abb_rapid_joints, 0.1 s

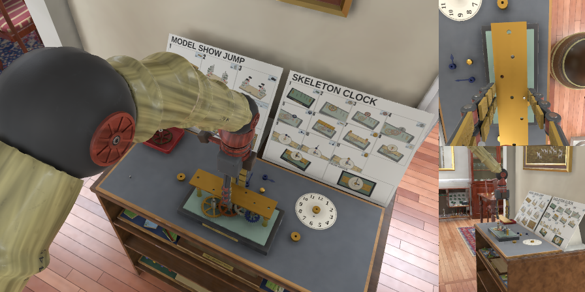R joints 5 22 32 82 0 44 86, 644 -57 150, 1 0 -100, -100 2 -1, 53. Torso joints 259. Base. Camera 200 -225 895, 58 27 -77, 44 -90 1
MoveAbsJ [5.4,21.7,32.1,81.6,-0.1,43.8,85.7], vmax, fine, tool0;
g_MoveTo 53.4;
Set_torso [259.4];
Set_base [0.0,0.0,0.0];

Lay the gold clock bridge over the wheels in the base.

MoveAbsJ [5.4,21.8,32.2,81.6,-0.1,43.6,85.6], vmax, fine, tool0;
g_MoveTo 43.7;
Set_base [0.1,0.0,0.0];
